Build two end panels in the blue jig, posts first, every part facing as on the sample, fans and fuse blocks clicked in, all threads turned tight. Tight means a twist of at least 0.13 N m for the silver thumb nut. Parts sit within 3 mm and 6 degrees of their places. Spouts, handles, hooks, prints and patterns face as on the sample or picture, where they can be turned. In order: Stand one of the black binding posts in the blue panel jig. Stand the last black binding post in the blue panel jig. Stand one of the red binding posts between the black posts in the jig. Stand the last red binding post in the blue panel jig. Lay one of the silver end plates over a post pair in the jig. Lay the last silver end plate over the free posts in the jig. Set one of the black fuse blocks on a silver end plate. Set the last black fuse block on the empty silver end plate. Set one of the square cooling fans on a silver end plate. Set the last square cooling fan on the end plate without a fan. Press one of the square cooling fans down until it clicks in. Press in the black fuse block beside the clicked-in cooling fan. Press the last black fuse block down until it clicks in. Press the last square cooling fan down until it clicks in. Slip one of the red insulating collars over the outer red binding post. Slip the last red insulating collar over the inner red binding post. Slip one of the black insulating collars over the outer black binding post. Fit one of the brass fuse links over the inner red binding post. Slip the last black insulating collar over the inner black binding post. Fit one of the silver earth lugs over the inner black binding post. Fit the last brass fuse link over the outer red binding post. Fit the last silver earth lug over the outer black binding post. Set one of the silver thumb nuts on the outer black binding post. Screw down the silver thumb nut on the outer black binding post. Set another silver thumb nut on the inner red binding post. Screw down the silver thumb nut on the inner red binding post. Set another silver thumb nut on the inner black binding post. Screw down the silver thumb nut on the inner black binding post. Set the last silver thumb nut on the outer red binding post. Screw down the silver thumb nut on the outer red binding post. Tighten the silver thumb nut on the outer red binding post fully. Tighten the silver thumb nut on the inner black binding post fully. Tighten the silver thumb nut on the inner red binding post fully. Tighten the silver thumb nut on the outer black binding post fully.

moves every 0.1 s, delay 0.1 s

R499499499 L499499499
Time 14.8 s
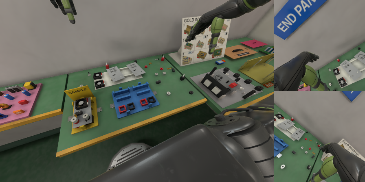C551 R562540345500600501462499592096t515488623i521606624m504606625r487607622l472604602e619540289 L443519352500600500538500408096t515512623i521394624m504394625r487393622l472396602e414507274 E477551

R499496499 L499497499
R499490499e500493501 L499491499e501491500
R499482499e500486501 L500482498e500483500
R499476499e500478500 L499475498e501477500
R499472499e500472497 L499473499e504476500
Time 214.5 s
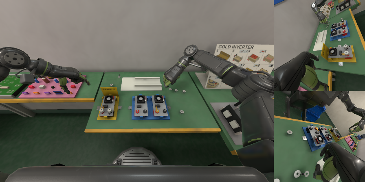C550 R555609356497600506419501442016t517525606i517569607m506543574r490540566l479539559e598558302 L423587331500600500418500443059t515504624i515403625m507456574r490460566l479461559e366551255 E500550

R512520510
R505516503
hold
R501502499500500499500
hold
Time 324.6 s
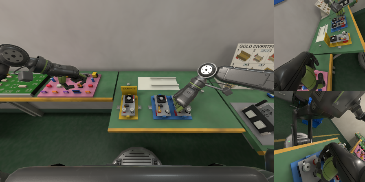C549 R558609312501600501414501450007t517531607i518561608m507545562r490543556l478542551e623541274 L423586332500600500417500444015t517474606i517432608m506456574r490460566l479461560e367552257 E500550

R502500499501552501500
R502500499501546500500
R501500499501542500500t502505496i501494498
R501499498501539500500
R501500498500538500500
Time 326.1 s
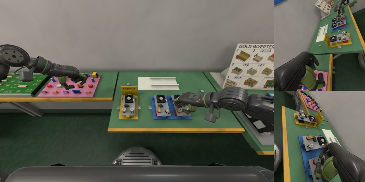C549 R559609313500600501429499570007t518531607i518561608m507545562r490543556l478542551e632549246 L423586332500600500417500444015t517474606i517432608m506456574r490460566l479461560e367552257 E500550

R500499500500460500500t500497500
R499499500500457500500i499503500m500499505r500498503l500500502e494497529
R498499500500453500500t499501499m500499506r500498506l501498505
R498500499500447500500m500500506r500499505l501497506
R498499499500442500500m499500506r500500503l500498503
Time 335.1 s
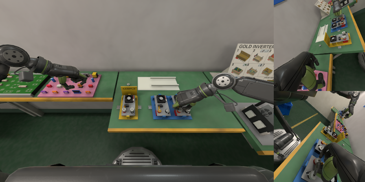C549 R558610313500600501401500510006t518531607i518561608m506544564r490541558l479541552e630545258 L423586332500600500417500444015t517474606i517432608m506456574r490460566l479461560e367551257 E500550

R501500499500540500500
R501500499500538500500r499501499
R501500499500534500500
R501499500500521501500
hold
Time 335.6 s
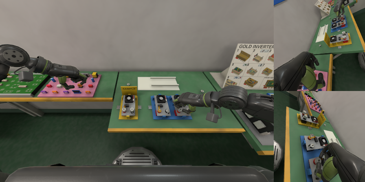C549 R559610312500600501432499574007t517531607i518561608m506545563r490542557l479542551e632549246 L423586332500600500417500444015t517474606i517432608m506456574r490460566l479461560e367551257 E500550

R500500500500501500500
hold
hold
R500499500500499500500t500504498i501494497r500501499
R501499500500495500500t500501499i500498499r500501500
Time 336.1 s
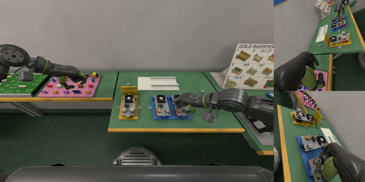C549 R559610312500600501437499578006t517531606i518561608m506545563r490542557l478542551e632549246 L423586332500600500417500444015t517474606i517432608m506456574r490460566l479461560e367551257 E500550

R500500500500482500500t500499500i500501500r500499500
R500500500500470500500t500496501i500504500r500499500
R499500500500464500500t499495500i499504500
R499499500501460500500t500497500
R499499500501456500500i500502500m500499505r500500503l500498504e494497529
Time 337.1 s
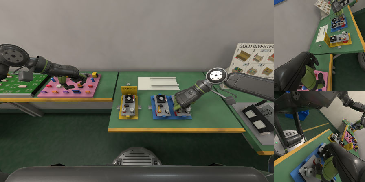C549 R558610312500600501408501460012t518527607i518566608m506543572r490540563l479539557e625546270 L423585332500600500417500444015t517474606i517432608m506456574r490460566l479461560e366551257 E500550

R500499498500440499500r500500502l500500502
R500499498500441499500m500500501e468489539
R501500497500441499500
R502499497501441499500e473491526
R501499498500440500500
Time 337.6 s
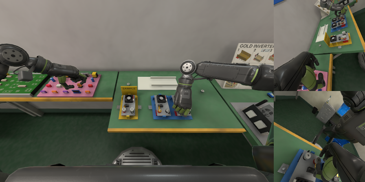C550 R557609311500600501495501400013t518527607i518566608m506544574r490540566l479539560e610542291 L423585332500600499417499444015t517474606i517432608m506456574r490460566l479461560e367551257 E500550

R501500499500440500500e479492517
R502500499500441500500e482488512
R502499499500449499500e487482507
R502499498500470499500
hold
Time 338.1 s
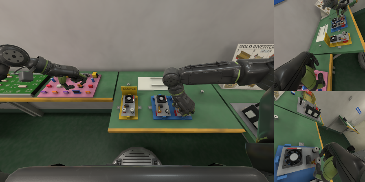C549 R558610311500600501585501447013t518527607i518566608m506544574r490540566l479539560e600537299 L423586332500600500417500444015t517474606i517432608m506456574r490460566l479461560e367551257 E500550

hold
hold
hold
Rt500503500i500497500
R500499499500501501500t500505500i500494500
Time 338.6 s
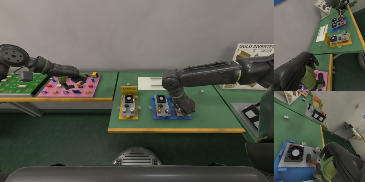C549 R558610311500600501589500454013t518527607i518566608m506544574r490540566l479539560e599536300 L423586332500600500417500444015t517474606i517432608m506456574r490460566l479461560e367551257 E500550

R500500499500502501500
R501500499500506500500t500503500i501494500
R501500499500526500500t500499500i500499499e501501499
R500500500500547500500t500500499i500497498m500500499l500500499
R500500500500558500500t501502498i501496497m500500497r500500497l500500497
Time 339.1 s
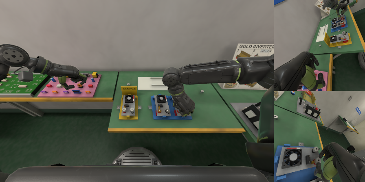C549 R558610311500600501574501433007t517530607i518561608m506544574r490540566l479539560e600537299 L423586332500600500417500444015t517474606i517432608m506456574r490460566l479461560e367551257 E500550

R500500500500560501500e520507485
R500499500501560501500t501504498i501495498m500500497r500500497
R501499500501559500500i501494498m500500497r500500497l501501498e527505475
R501499501500559500500t500504498i501493497m500500497l501501498
R501500501500559501500t500505498i501492497m500500497r500500497l501501498e530504464
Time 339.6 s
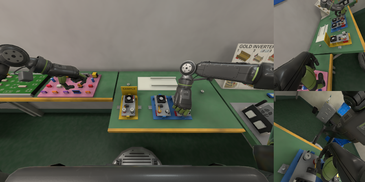C549 R557610311500600501473502404006t518531606i518561608m506544570r490540562l479540556e611540290 L423586332500600500417500444015t517474606i517432608m506456574r490460566l479461560e367552257 E500550

R502500500500559501500
R502500500500559500500t500506497i501492496m500500497r500501497l500500498
R502500500501559500500e527508449
R502500499501557500500
R502500499501552501500m500501498r500501498l500501498
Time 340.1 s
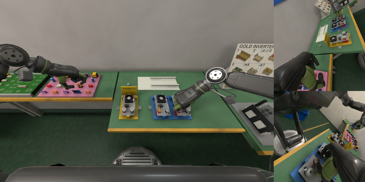C549 R558610313501600501402501481006t518531607i518561608m506544566r490541558l479540553e626543268 L423585332500600500417500444015t517474606i517432608m506456574r490460566l479461560e367551257 E500550

R502500499501547500500
R501500499501544500500
R500500498501540500500m500501498r499501499l500501499
R501500498500537500500
R501500499500533500500
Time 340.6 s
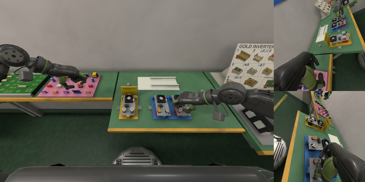C549 R559610313500600501424499565007t518531607i518561608m506545563r490542556l478542551e632549247 L423586332500600500417500444015t517474606i517432608m506456574r490460566l479461560e367551257 E500550

R500499499501521500500
R500499499
hold
hold
R500500500500498500500t500504498i501494497
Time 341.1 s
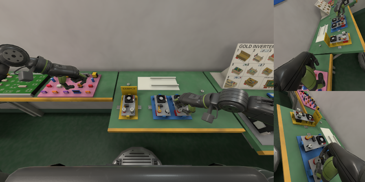C549 R559610312500600502437499578007t518531607i518561608m506545562r490543556l478542551e632550245 L423586332500600500417500444015t517474606i517432608m506456574r490460566l479461560e367551257 E500550

R500500500500495500500t500501499i500498499
R500500499500483500500t500499500i500501500
R499500499500470500500t500496500i500504500
R499500500500463500500t500495501i500505500
R500499501500460500500t500497500
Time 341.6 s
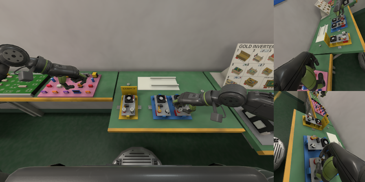C549 R558610312500600501416499555010t518529607i518563608m506545562r490543556l478542551e632549247 L423585332500600500417500444015t517474606i517432608m506456574r490460566l479461560e367551257 E500550

R499499500500457500500m500499504r500500503l501498502
R498499499500453500500m500499506r500499504l500499503
R498499499500447500500r500498507l501498506
R498499499500442500500m500500506l500500504
R498499499500440500500m500500505r500500504l500500502e475494551
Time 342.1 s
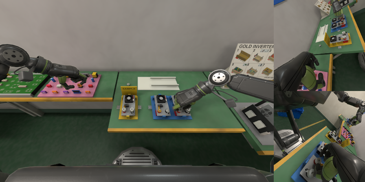C549 R558610312500600501404500471013t518527607i518566608m506544568r490541561l478540555e627546264 L423585332500600500417500444015t517474606i517432608m506456574r490460566l479461560e367551257 E500550

R499499498500440500500m500499505r500500502l500500502
R500500498500440500500r500500502e469494544
R500500498500441499500e468490539
R501499498501441499500m500500501r500500502l501500501e469489533
R501499497501441500500
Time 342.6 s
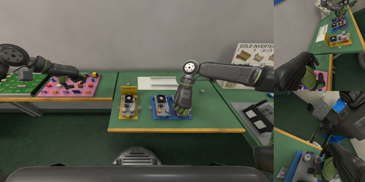C550 R557609311500600501484501401013t518527607i518566608m506543574r490541565l478540558e613543288 L423585332500600500417499444015t517474606i517432608m506456574r490460566l479461560e367551257 E500550

R502500497500441500500e476495521
R502499498500441499500l500499501
R502499499500441499500e483488512
R501500499500448500500e488487507
R501499499500470500500
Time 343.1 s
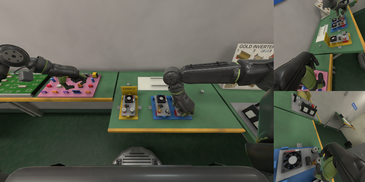C549 R558610311500600501580501441013t518527607i518566608m506544574r490541566l478539559e601539299 L423586332500600500417500444015t517474606i517432608m506456574r490460566l479461560e367551257 E500550

hold
hold
hold
hold
R500499498500501500500t500503500i500497500
R501499498500502500500t499505500i500494500
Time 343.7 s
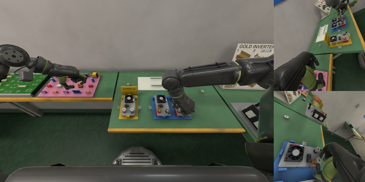C549 R558610311500600501589501455013t518527607i518566608m506544574r490541566l478539559e600537300 L423586332500600500417500444015t517474606i517432608m506456574r490460566l479461560e367551257 E500550

R501500499
R501500500500506500500t500503500i501494500
R500500500500526500500t500498499i500499499
R500500499501547501500t501501498i501496497m500500499r500500499l501500499e507504495
R500500500500557501500t501502498m500500497r500500497l501501498
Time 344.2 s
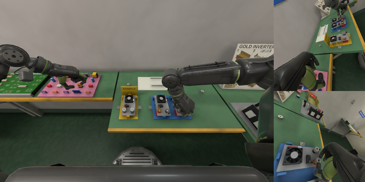C549 R558610311500600501580501439007t517530607i518561609m506544574r490541566l478539559e600538300 L423586332500600500417500444015t517474606i517432608m506456574r490460566l479461560e367551257 E500550

R500499501500559500500t501503499i501496498l501500497
R500499500500559500500t500504499i501495498m500500497r500500497e524507480
R501499500500559500500i501493497m500500497r500500497l500500498
R501499500500559501500t500505498i501492497m500500497l500500498e530502468
R501500500501559501500i501491496m500500497r500500497l501501498
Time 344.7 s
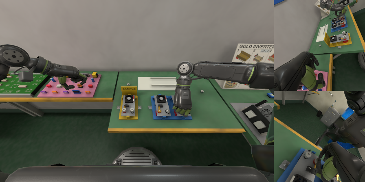C549 R557610311500600501484501401006t518531606i518561608m507544570r490540563l479539556e611541290 L423586332500600500417500444015t517474606i517432608m506456574r490460566l479461560e367551256 E500550

R501500500501558500500
R502500500500559500500t500506497m500500497r500501497l501501498e529507454
R502500500500559501500
R502500500501558501500m500500497r500501497l500500498
R502500499501553500500
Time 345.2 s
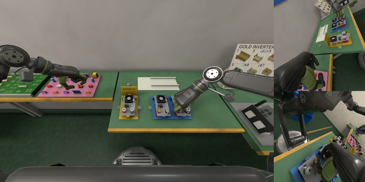C549 R558610312500600501405501470006t518531607i518561608m507544566r490541559l479540553e626545268 L423586332500600500417500444015t517474606i517432608m506456574r490460566l479461560e367551257 E500550

R502500499500547500500m500501498r500501498l500501498
R501500499500543500500
R501500499501540500500
R501500498501538500500m500501499r499501499l500501500
R501500498500533500500
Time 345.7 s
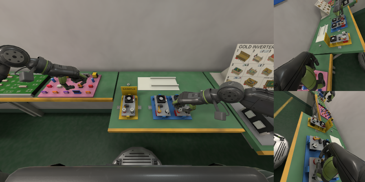C549 R559610313500600501416500554006t518531607i518561608m507545563r490542557l479541551e632549248 L423586332500600500417500444015t517474606i517432608m506456574r490460566l479461560e367552257 E500550

R500500499500520501500
hold
R500500500500501500500
hold
hold
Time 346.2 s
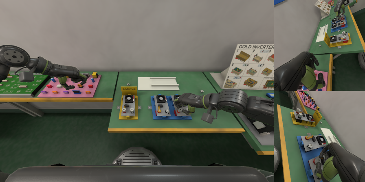C549 R559610312500600501437499578007t517531607i518561609m507545563r489543556l478542551e632550246 L423586332500600500417500444015t517474606i517432608m506456574r490460566l479461560e367551257 E500550

R500500499500499500500t500504498i501494497
R500500499500495500500t500501499i500498499
R500500500500483500500t500499500i500501500
R500500500500470500500t500496500i500504500
R500500500500464500500t500494501i500505500
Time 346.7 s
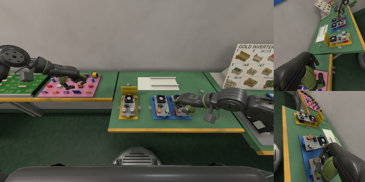C549 R559610312500600501429499570007t518531607i518561608m507545563r489543556l478542551e632550246 L423586332500600500417500444015t517474606i517432608m506456574r490460566l479461560e367551257 E500550

R500499500500460500500t500497500
R499499500500456500500m500499503r500499502l500499502
R498499500500452500500m500498507r501497504l500499503
R498499500500447500500m500498507r500498506l501498505
R498499499500442500500t500501500m500499507r500499504l500499503
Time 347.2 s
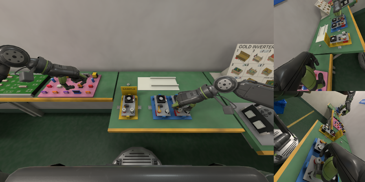C549 R558610312500600501400500501013t518527607i518566608m507544565r490541558l478541553e629548259 L423586332500600500417500444015t517474606i517432608m506456574r490460566l479461560e366551257 E500550

R498499498500440500500i500500499m500500505r500500502l501498504e476494549
R499500498500440500500r500500502
R500499498500441500500m500500502l501499503e470493543
R500499498500440500500r500500502e469491539
R501499498501441499500r500500502e470491533
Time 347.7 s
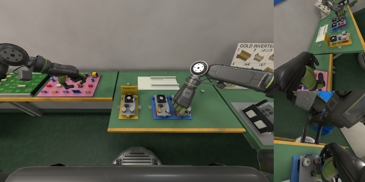C549 R557609312499600501452500412012t518528607i518566608m507543573r490540563l479539558e616544284 L423585332500600500417500444015t517474606i517432608m506456574r490460566l479461560e367551257 E500550

R501500497501441499500r500500502l500500501e472492527
R501500497501440499500
R501499498500440500500r500500501e478492517
R502499499500441500500e482487512
R502499499500449499500e485483508
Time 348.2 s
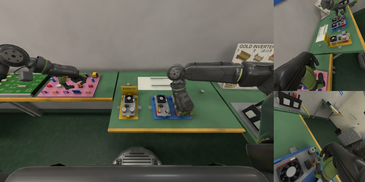C549 R557610311499600501558502418012t518528607i518566608m507543574r490540566l479539560e603541298 L423586332500600500417500444015t517474606i517432608m506456574r490460566l479461560e367551257 E500550

R502499499500470499500
hold
hold
R501500499
hold
